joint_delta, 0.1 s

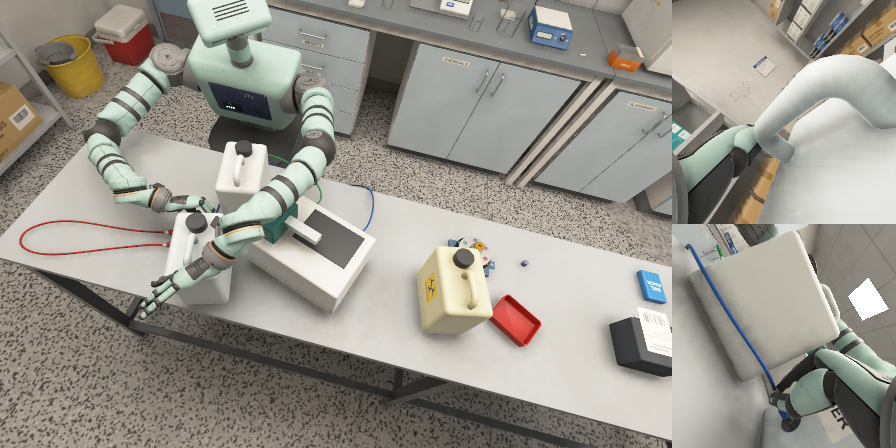R joints 83 37 -49 81 140 -60 -56, 562 71 53, 14 58 -80, -32 79 52, 0, tips 14 35 104, 13 50 105, 6 37 55. L joints 115 46 -91 45 136 -42 -11, 793 133 138, 32 -18 -93, -75 55 -36, 25, tips 47 -87 63, 23 -121 81, 4 -129 86. Torso joints 145. Base. Camera 976 422 853, -53 -3 -85, -22 97 11

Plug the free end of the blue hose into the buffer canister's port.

R499477521460537438448500t501516493i503484494m500500499 L499507496515493510505499t500500500i500501501m500501501 B500500500
